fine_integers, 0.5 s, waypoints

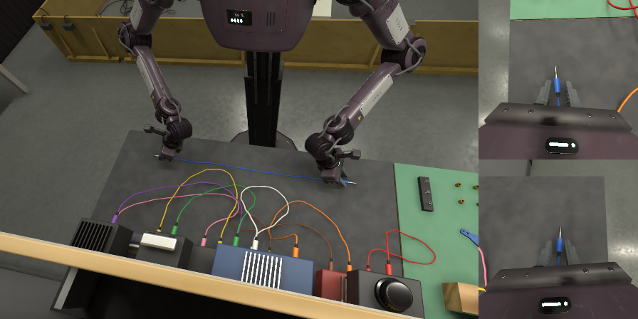R 337 -337 882, 7 -57 -82, -99 -12 0, 24. L 340 339 878, 9 56 -82, 99 -16 0, 27. Base. Camera 732 104 1731, -43 -15 -89, -18 98 -7
33715,-33698,88189,20006,-17672,6299,2378,34045,33946,87756,-20398,-17308,-6384,2750,0,0,0

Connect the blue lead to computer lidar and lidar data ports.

33636,-33605,86580,20402,-17318,6400,2378,34066,33956,86538,-20520,-17204,-6422,2750,-23,2,3
